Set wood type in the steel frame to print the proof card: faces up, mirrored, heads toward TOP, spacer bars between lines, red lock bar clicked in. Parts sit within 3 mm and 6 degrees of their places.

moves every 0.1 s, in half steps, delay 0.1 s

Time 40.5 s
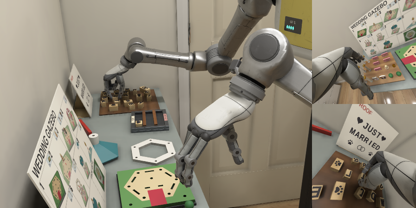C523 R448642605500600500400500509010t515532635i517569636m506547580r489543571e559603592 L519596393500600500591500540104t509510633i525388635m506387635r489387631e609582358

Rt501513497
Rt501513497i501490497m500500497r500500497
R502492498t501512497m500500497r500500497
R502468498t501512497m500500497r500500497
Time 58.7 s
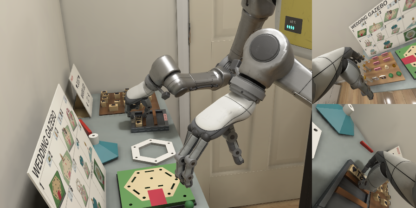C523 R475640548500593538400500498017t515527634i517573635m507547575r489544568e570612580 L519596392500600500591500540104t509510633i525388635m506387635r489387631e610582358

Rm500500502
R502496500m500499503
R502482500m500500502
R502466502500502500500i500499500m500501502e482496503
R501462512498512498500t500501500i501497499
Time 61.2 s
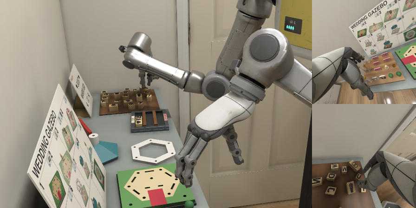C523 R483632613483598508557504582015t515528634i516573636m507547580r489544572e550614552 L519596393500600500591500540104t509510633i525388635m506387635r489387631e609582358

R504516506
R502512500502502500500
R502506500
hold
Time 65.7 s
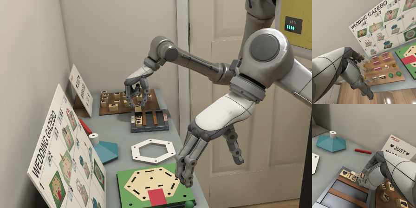C523 R475632555502598482400501496009t516533634i517568636m507548568r489546560e580615574 L519596392500600500591500540104t509510633i525388635m506387635r489387631e609582358

R502506500
hold
hold
R502510502500502502500
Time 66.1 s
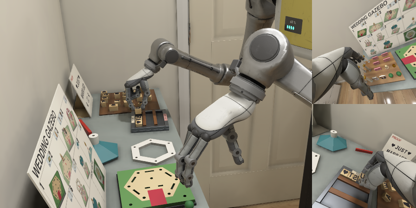C523 R475633554502598481400501496009t516533634i517568636m507548568r489546560e581616573 L519596392500600500591500540104t509510633i525388635m506387635r489387631e609582358

R502522502500506502500
R502524500500504502500
R502520496
R502516496
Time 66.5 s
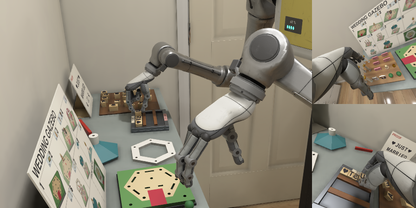C523 R475637555501598481400500499009t516533634i517568636m507548568r489546560e583616571 L519596392500600500591500540104t509510633i525388635m506387635r489387631e609582358

R502510498t502509498i501491497r500501500
R502504498t501503499i500497499r500501500
Rt500499500i500501500r500499500
Rr500499500
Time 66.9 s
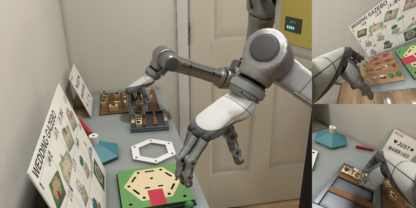C523 R475640554500598481400500498009t516533634i517569636m507548568r489547560e584617570 L519596392500600500591500540104t509510633i525388635m506387635r489387631e609582358

Rt500499500
Rt500499500i500501500
Rt500497500i500503500
Rt499494500i500506500m500499503r500499503
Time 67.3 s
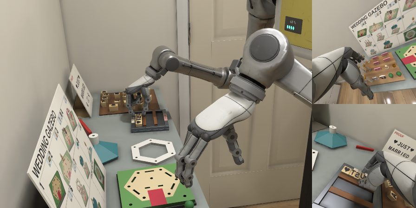C523 R475640554500598481400500498012t515532634i517570636m507548568r489545560e584617570 L519596392500600500591500540104t509510633i525388635m506387635r489387631e609582358

Rt499494500i500503500m500499507r500499506
Rt499494500i499501499m500498508r500499506
Rm500500507r500499506
Rm499500505r500499505
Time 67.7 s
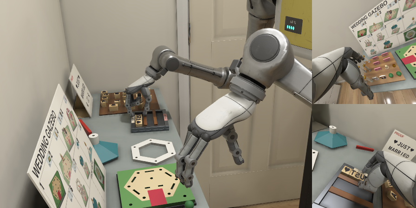C523 R475640554500598481400500498018t515527634i517575636m507547573r489544565e584617570 L519596392500600500591500540104t509510633i525388635m506387635r489387631e609582358

hold
Rt500501500r500500502
hold
R502496502t500502500m500501501
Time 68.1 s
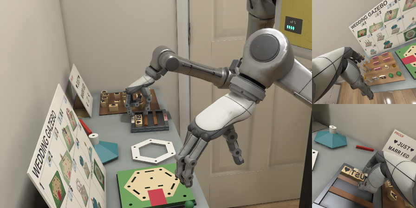C523 R475640554500598481400500498021t514524634i516575635m506546579r489543571e584617570 L519596392500600500591500540104t509510633i525388635m506387635r489387631e609582358

R502482502
R500466502t500502500
R495460516502504500500
R491466535504508500500
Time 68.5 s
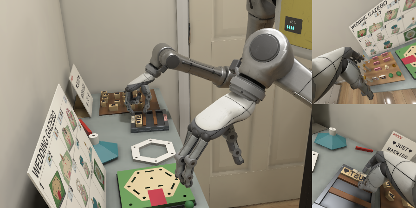C523 R475636554500598481400500498019t515526634i516575635m506547580r489543571e583616571 L519596392500600500591500540104t509510633i525388635m506387635r489387631e609582358

R483480563506512500500t500501500
R473492586508516499500
R470498602510518499500
R470498608512520499500
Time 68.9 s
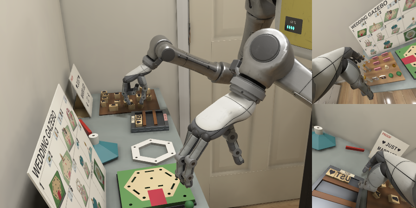C523 R472632567499599485400500507018t515527634i516575635m506547580r489543571e578614576 L519596392500600500591500540104t509510633i525388635m506387635r489387631e609582358

R468498608512520499500
R468498606512520499500
R470498602512520499500
R473498592512518499500
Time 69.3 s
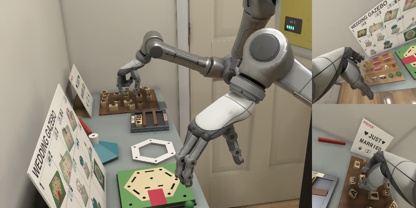C523 R464632590499600493402501521017t515527634i516575635m506547580r489543571e572610584 L519596393500600500591500540104t509510633i525388635m506387635r489387631e609582358

R481504571510514499500
R488512547506510500500
R496516524504506500500
R499514508
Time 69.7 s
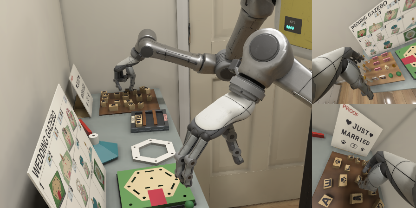C523 R460633607500600499405501532017t515527634i516575635m506547580r489543571e567607588 L519596393500600500591500540104t509510633i525388635m506387635r489387631e609582358

R502512500
R502508498
hold
hold
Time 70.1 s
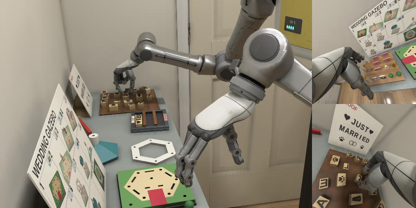C523 R459636608500600500405500533017t515527634i516575635m506547580r489543571e567608587 L519596393500600500591500540104t509510633i525388635m506387635r489387631e609582358

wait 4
R504496498
hold
hold
hold
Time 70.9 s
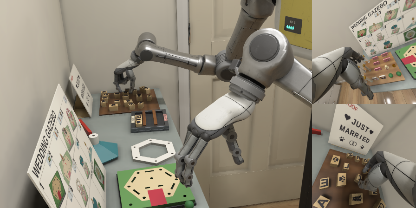C523 R460636608500600500405500533017t515527634i516575635m506547580r489543571e567608587 L519596393500600500591500540104t509510633i525388635m506387635r489387631e609582358

R500506500
R500514500
R502520498
R504520498t500501500
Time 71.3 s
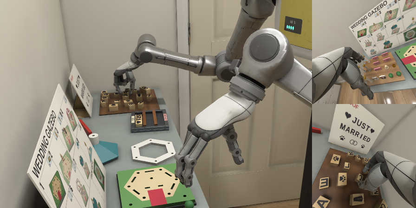C523 R459638608500600500405500533017t515527634i516575635m506547580r489543571e567608586 L519596393500600500591500540104t509510633i525388635m506387635r489387631e609582358

R502514500t501504500i500496500
R502506500
Rt501504500i500496500
Rt501503500i500496500
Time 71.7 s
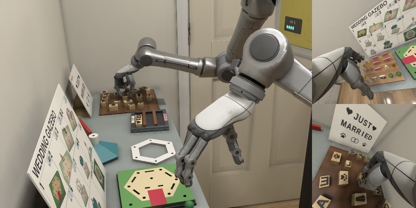C523 R459642608500600500405500533012t515531634i516572635m506547580r489543571e568609586 L519596393500600500591500540104t509510633i525388635m506387635r489387631e609582358

Rt500503500i500496500
Rt500501500i500498500
Rt500503499i500497499
Rt500507498i501492498m500500497r500500497
R502494500t501511497i502489497
R502468500t500510497m500500497r500500497
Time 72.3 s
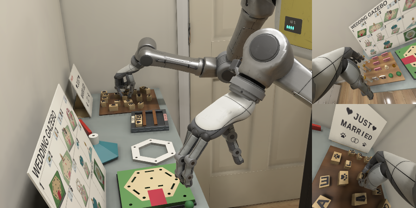C523 R459642608500600500405500533009t516533634i517570635m507547579r489543570e568609585 L519596393500600500591500540104t509510633i525388635m506387635r489387631e609582358

R502444498t501511497i501490497m500500497r500500497
R505440492498510496500t501511497m500500497r500500497
R505452484497524490500t501510497m500500497r500500497
R506474472491544483500t501510497m500500497r500501497
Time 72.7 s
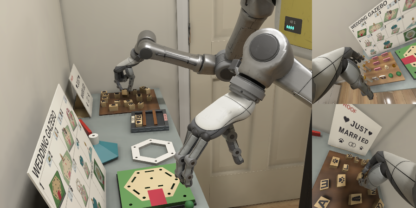C523 R460633607501600499406501535008t516534634i517569635m507547575r489544566e566608587 L519595393500600500591500540104t509510633i525388635m506387635r489387631e609582358

R509490465486562477500t501510497m500500497r500501497
R513498459482574477500t501510497m500500497r500501497
R515498455482578479500t501510497m500500497
R517498455481578483500t501510497m500500497r500501498
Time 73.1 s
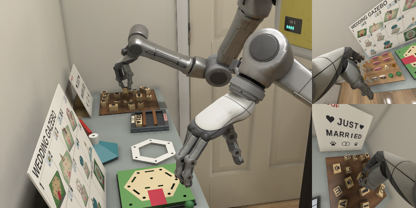C523 R462630600512598486430518569008t516533634i516569635m507548571r489545562e554609576 L519596393500600500591500540104t509510633i525388635m506387635r489387631e609582358

R519498455481578487500t501510497m500501498
R519500455485578491500t501510497m500501498r500502499
R520498453488578495500t501510497e454498388
R522498451494578498500t501510497e449490356
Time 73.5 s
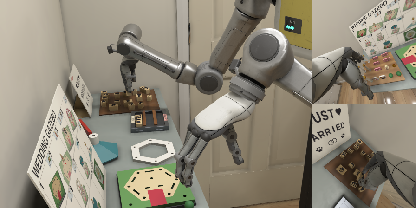C523 R465630590505594466481534592009t516533633i516569635m507548568r489546560e544610559 L519596393500600500591500540104t509510633i525388635m506387635r489387631e609582358

R522500446500578496500t501510498e453480354
R520500443506578494500t501510498e462472371
R520500445511578493500t501511497e468466387
R520500445513578489500t501511497e468456397
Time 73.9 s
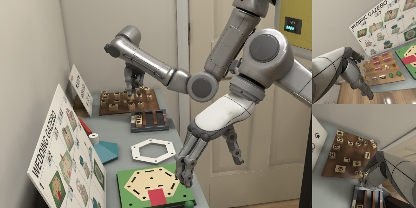C523 R468629581487593465529537588009t516533634i516569635m507549567r489547560e535607530 L519596392500600500591500540104t509510633i525388635m506387635r489387631e609582358

R518500445515578483500t501511497e461446403
R514498445518578479500t501510497e451432410
R512498447516576475500t500510497e442420421
R512498451512572471500t500510497e432412439
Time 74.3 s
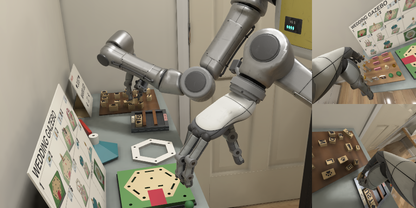C523 R472630569481597487581523554009t516534634i516569635m507549567r489547560e527596509 L519596392500600500591500540104t509510633i525388635m506387635r489387631e609582358

R509500455510566471500t500510497e431410459
R507504466508550477500t500510497e445428480
R504510476503534484500t500510497e462450495
R503512488501518492500t500510497e476472502
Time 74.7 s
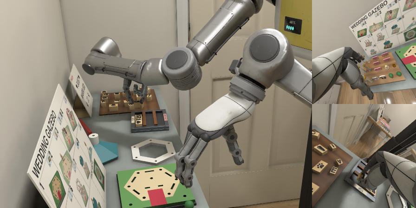C523 R474630560496600500599504511009t516533634i516569635m507549567r489547560e514579500 L519596392500600500591500540104t509510633i525388635m506387635r489387631e610582358

R502510496t500510497e488486501
R502508500t500510497e492490499
R502506500500500500500t500510497e492490499
Rt500510498
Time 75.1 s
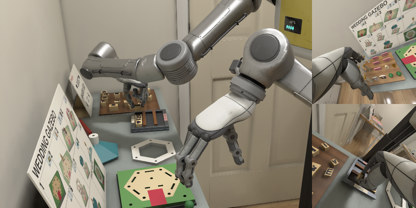C523 R475633558500600501600500503009t516533633i516569635m507549567r489547560e511575499 L519596392500600500591500540104t509510633i525388635m506387635r489387631e610582358

Rt500510498
Rt500510497
Rt500511497
Rt500510497
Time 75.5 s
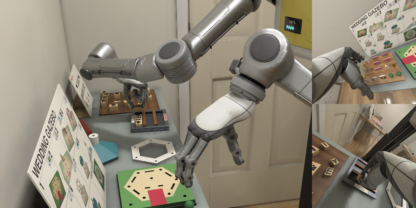C523 R475633558500600501600500503009t516533634i516569635m507549567r489547560e511574499 L519596392500600500591500540104t509510633i525388635m506387635r489387631e610582358

Rt500510497
Rt500510497
R502500502t500510497
Rt500510497
Rt500510497
Rt500510497
Rt500510497
R502500502498500500500t500510497
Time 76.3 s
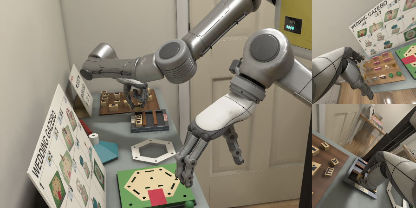C523 R475634559500600501600500503009t516533634i516569635m507549567r489547560e511575499 L519596392500600500591500540104t509510633i525388635m506387635r489387631e610582358

R504502504494500500500t500510497e490492505
R504508504t500510497e490488503
R502512502t500510498e492490503
R502516500t500510498e494494502
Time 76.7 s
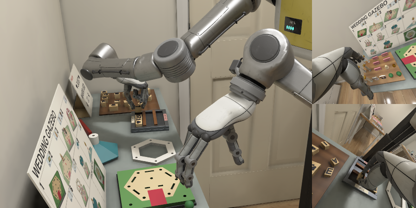C523 R475635559500600498600500503009t516533633i516569635m507549567r489547560e510573499 L519596392500600500591500540104t509510633i525388635m506387635r489387631e610582358

R502518498t500510497e496496502
R502516498t500511497e496494502
R502512498t500510497e494492500
R502506498t500505499i501495499e494494500
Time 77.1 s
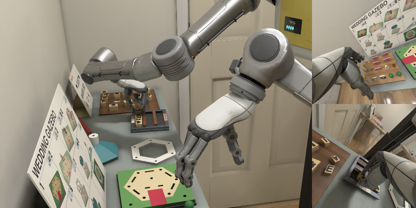C523 R475639559500600498600500503009t516534634i516569635m507549567r489547560e509572500 L519596392500600500591500540104t509510633i525388635m506387635r489387631e610582358

Rt500500501i500499500
Rt500499500i500501500
hold
Rt500500499i500501499
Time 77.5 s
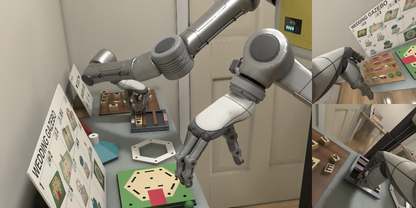C523 R475639558500600498600500503011t515532635i516570635m507549567r489547560e508571499 L519596392500600500591500540104t509510633i525388635m506387635r489387631e609582358

Rt500499500i500501500
Rt500497500i500503500
hold
Rt500497500m500499505r500498504
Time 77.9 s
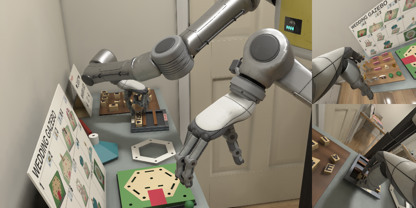C523 R475639558500600498600500503013t515531634i516572635m507549567r489547560e508571499 L519596392500600500591500540104t509510633i525388635m506387635r489387631e610582358

Rm500498508r500499505
Rm500498508r500499506
Rm500498505r500499506
Rm500499503r500499505
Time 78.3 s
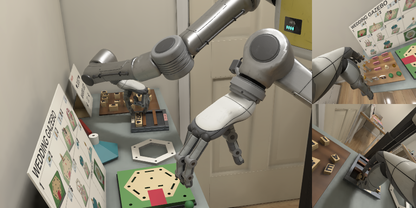C523 R475639558500600498600500503016t515528634i516574635m507546575r489546565e508571499 L519596392500600500591500540104t509510633i525388635m506387635r489387631e610582358

R502490500m500500502r500498504
R502474500m500501502r500499502e488476493
R495464508500494502500e483462491
R488464521500484506500m500501502e482464493
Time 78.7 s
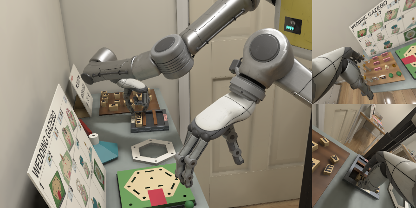C523 R475638558500600498600500503016t515528634i516574635m507545578r489544571e508569498 L519596392500600500591500540104t509510633i525388635m506387635r489387631e610582358

R475474542497468510500e486480503
R461486565497452516500e489500519
R450496584497440520500m500501501e490512531
R443500592495432518500e487514543
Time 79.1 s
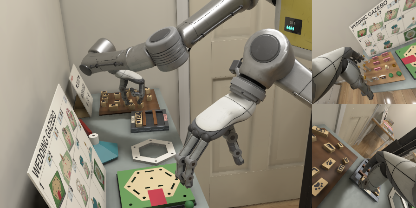C523 R469632567493600495596508525016t515528634i516574635m507546580r489543571e504565499 L519596392500600500591500540104t509510633i525388635m506387635r489387631e610582358

R439500594495430516500
R439498596495430512500
R437498596500430506500
R435498595504428502500
